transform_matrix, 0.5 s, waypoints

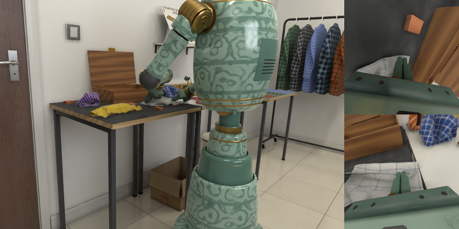R 461 -134 821, 87 0 -49, -1 -100 0, 2. L 512 50 826, 65 -1 -76, 76 -1 65, 2. Base. Camera -597 1108 1094, 64 -74 -22, -75 -66 4
right matrix: 0.485 -0.006 0.874 0.461 -0.004 -1.000 -0.004 -0.134 0.874 -0.002 -0.485 0.821; gripper: 0.002
left matrix: 0.012 0.762 0.647 0.512 1.000 -0.007 -0.010 0.050 -0.003 0.647 -0.762 0.826; gripper: 0.002
base: 0.000 0.000 0.000

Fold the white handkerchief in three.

right matrix: 0.477 -0.006 0.879 0.453 -0.009 -1.000 -0.002 -0.134 0.879 -0.007 -0.477 0.819; gripper: 0.003
left matrix: 0.011 0.757 0.653 0.510 1.000 -0.008 -0.008 0.050 -0.001 0.653 -0.757 0.825; gripper: 0.003
